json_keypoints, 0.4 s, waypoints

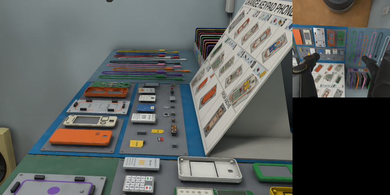R 718 80 273, 0 0 -100, 0 100 0, 132, tips 0 -79 176, 30 125 157, 0 76 178, -30 125 157. Camera 866 -776 293, -7 93 -35, 100 7 0
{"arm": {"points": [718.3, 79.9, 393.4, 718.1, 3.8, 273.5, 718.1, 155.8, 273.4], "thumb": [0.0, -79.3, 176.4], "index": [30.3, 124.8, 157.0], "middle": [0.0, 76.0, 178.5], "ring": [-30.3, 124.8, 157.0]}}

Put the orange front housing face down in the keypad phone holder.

{"arm": {"points": [713.1, 54.9, 321.0, 713.1, -8.0, 201.1, 713.1, 117.6, 201.0], "thumb": [0.0, -68.0, 176.1], "index": [30.3, 125.0, 156.8], "middle": [0.0, 58.7, 177.9], "ring": [-30.3, 125.0, 156.8]}}
